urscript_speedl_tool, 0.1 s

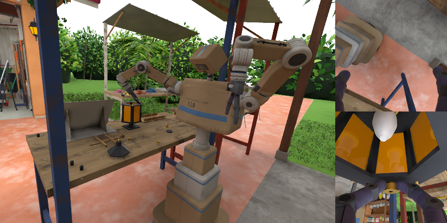R -235 279 1392, 62 78 7, -11 -1 99, 14, tips 0 -16 145, 0 15 146. L 282 156 647, 0 100 0, -15 0 -99, 126, tips 0 75 146, 0 -74 147. Base. Camera 515, 2 24 97, 100 -9 0

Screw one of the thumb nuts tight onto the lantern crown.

speedl(in_tool([0.000, 0.000, 0.000, 0.00, 0.00, 0.00]), a=5) # right
rq_move(231) # right
set_thumb([0.000, -0.045, 0.011]) # right
set_index([0.000, 0.069, 0.020]) # right
speedl(in_tool([-0.004, -0.001, 0.000, 0.00, 0.00, 0.00]), a=5) # left
rq_move(0) # left
set_thumb([0.000, 0.000, 0.000]) # left
set_index([0.000, 0.000, 0.000]) # left
set_base([0.000, 0.000, 0.00])
